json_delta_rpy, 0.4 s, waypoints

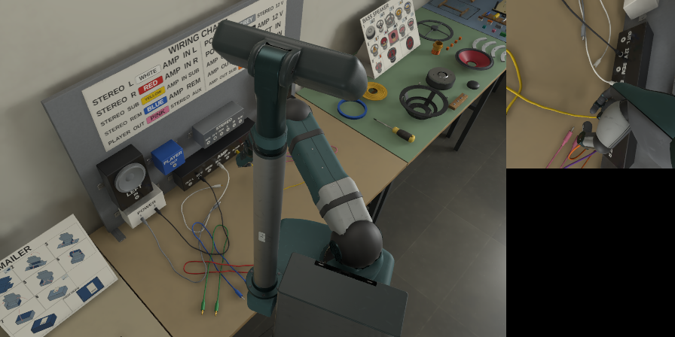R 508 428 83, 56 -25 -79, -25 86 -45, 11, tips 18 29 106, 17 65 108, 6 44 74. Base. Camera -473 30 1326, 59 24 -77, 38 -93 0

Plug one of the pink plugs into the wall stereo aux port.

{"arm": {"position": {"x": 77.4, "y": -84.1, "z": 3.4}, "rotation": {"roll": 8.0, "pitch": 3.3, "yaw": -24.9}, "grip": 0.12, "thumb": {"thumb_x": 0.1, "thumb_y": -0.1, "thumb_z": 0.8}, "index": {"index_x": -0.1, "index_y": -0.3, "index_z": 0.0}, "middle": {"middle_x": -0.3, "middle_y": 0.1, "middle_z": 0.6}}}
